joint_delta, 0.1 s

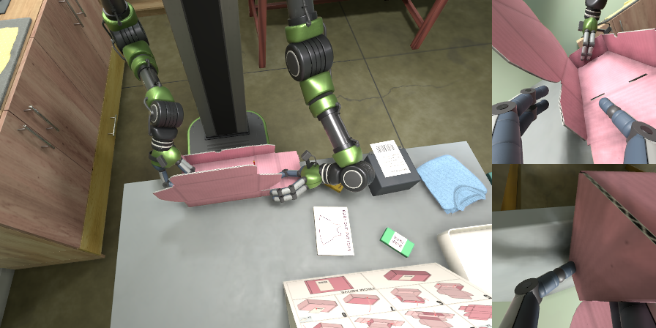R joints -20 -16 109 -37 -66 -53, 491 -121 29, 62 32 -72, -19 95 26, 3, tips 0 -5 140, 12 16 143, -12 15 147. L joints 17 26 44 40 -114 -70, 534 152 49, 10 -98 -16, -80 2 -61, 74, tips 0 46 145, 12 -45 147, -12 -45 147. Torso joints 659. Base. Camera 843 67 819, -46 1 -89, 12 99 -5

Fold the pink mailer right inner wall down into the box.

R498502488498501506497t500512495i500493498m500479491 L464472548519504571501t500500500i500500500m500500500 B500500500
